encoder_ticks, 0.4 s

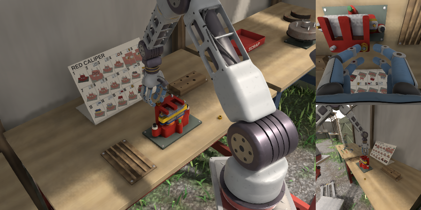R joints 60 43 99 0 37 -102, 481 -507 983, 0 -1 -100, 74 67 0, 27, tips 18 -24 148, 18 19 146, -18 19 146, -18 -19 147. Torso joints 548. Base. Camera 419 529 1752, 4 -79 -61, -100 -1 -5
2736,2542,3178,2046,2467,885,27,18,-24,148,18,19,146,-18,19,146,-18,-19,147,548,0,0,2048

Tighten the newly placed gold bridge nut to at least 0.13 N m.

2745,2546,3172,2048,2471,876,20,18,-16,146,18,18,146,-18,18,147,-18,-19,147,548,0,0,2049
